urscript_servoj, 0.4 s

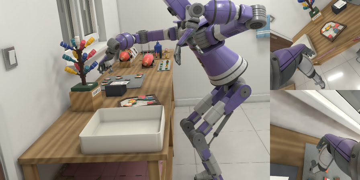R joints 119 43 -88 87 56 -86 85, 632 -251 115, -8 6 -99, 76 -64 -10, 31, tips 16 15 107, 16 78 108, 6 44 74, -10 40 66. L joints 101 134 -43 134 116 -79 -4, 231 412 285, -27 18 -94, -94 17 30, 96, tips 15 12 123, 21 -106 124, 4 -106 125, -12 -107 122. Torso joints 319. Base. Camera 669 1820 560, -10 -96 -27, -99 14 -11
servoj([2.0797, 0.7591, -1.5305, 1.5244, 0.9733, -1.5024, 1.4824]) # right
rq_move(174) # right
set_thumb([0.016, 0.015, 0.107]) # right
set_index([0.016, 0.078, 0.108]) # right
set_middle([0.006, 0.044, 0.074]) # right
set_ring([-0.010, 0.040, 0.066]) # right
servoj([1.7586, 2.3334, -0.7509, 2.3433, 2.0284, -1.3869, -0.0650]) # left
rq_move(0) # left
set_thumb([0.015, 0.012, 0.123]) # left
set_index([0.021, -0.106, 0.124]) # left
set_middle([0.004, -0.106, 0.125]) # left
set_ring([-0.012, -0.107, 0.122]) # left
set_torso([0.319])
set_base([0.000, 0.000, 0.0000])

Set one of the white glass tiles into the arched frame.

servoj([2.0491, 0.9347, -1.5288, 1.3867, 1.0015, -1.3088, 1.2325]) # right
set_thumb([0.016, 0.016, 0.107]) # right
set_index([0.015, 0.078, 0.108]) # right
set_middle([0.006, 0.043, 0.073]) # right
set_ring([-0.010, 0.040, 0.065]) # right
servoj([1.7582, 2.3334, -0.7488, 2.3422, 2.0293, -1.3883, -0.0654]) # left
